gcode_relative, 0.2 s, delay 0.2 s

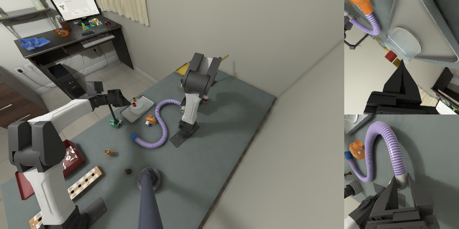R 203 -416 54, 12 49 -86, 18 -87 -46, 29. L 416 -153 69, 6 -85 -53, 78 37 -51, 0. Camera -107 -47 633, 42 -37 -83, -66 -75 0

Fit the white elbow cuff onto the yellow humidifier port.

T1 G91 G1 X-0.1 Y0.2 Z0.4 A-0.1 B-0.1 C0.1 S24.9
